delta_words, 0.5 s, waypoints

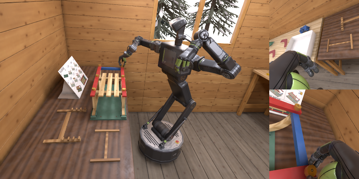R -84 611 1614, 0 100 1, -85 -1 53, 22, tips 13 29 124, 24 64 125, 6 67 126, -10 43 56, -22 42 51. L 302 351 910, 0 100 -1, 77 1 63, 33, tips 16 -23 124, 24 -71 126, 7 -71 125, -10 -40 66, -21 -39 60. Base. Camera 831, 4 48 87, 100 -7 0

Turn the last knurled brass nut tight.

R right 1 tipaway 0 open 12t502494500i499507500m500505499r500498506l501498507 L right 0 open 1t500500501i500500500m499499500r500500499l500500500 B499500500
